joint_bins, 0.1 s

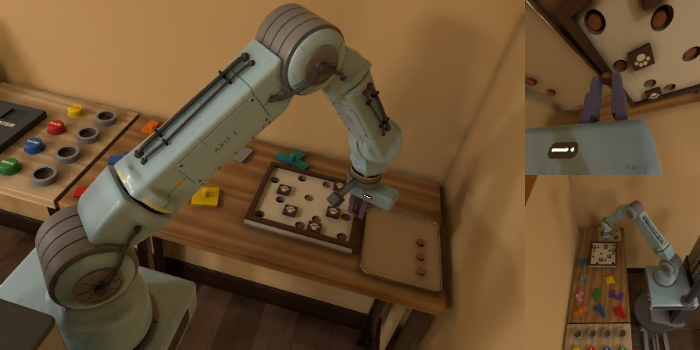R joints 43 47 2 95 -13 44 -33, 480 -364 60, 1 0 -100, 31 95 1, 15. Torso joints 524. Base. Camera -249 -307 726, 74 16 -65, 28 -96 7

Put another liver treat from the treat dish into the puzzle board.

120 128 129 128 126 128 130 36 128 128 128 128
